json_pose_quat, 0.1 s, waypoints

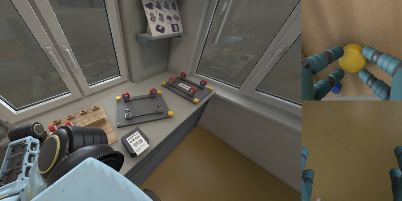R 173 -338 573, 1 0 -100, 99 16 1, 112, tips 19 -66 131, 19 66 131, -19 66 131, -19 -66 131. L -56 573 699, 5 11 -99, -45 -88 -12, 23, tips 18 21 130, 19 -18 129, -19 -19 129, -19 18 129. Base. Head 44 41. Camera 110 58 1266, 54 53 -65, 70 -72 0
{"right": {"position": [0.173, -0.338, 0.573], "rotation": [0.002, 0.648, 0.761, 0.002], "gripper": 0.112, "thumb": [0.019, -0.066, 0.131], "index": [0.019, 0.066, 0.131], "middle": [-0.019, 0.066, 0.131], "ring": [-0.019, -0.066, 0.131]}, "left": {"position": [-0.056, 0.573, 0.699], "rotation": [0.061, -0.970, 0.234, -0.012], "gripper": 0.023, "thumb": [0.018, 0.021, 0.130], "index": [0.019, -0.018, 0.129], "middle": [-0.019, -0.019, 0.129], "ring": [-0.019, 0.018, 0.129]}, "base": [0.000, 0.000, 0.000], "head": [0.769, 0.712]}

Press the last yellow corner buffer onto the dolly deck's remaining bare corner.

{"left": {"position": [-0.056, 0.573, 0.691], "rotation": [0.063, -0.970, 0.233, -0.017], "gripper": 0.035, "thumb": [0.018, 0.026, 0.131], "index": [0.019, -0.026, 0.131], "middle": [-0.019, -0.026, 0.131], "ring": [-0.019, 0.027, 0.131]}, "base": [0.001, 0.000, 0.000], "head": [0.766, 0.714]}
